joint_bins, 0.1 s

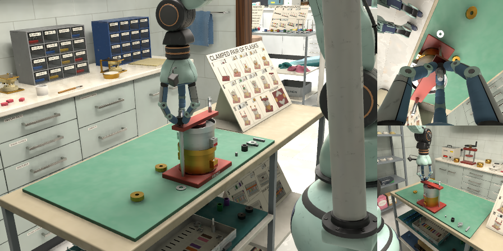R joints -12 4 120 -2 49 12, 369 76 188, 0 0 -100, 100 1 0, 14, tips 0 -14 147, 13 8 147, -13 7 146. Torso joints 290. Base. Camera -246 839 499, 58 -75 -32, -80 -60 -4

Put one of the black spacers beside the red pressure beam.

128 129 129 128 127 128 0 128 128 128 128 128 128 128 128 128 128 128 128 128
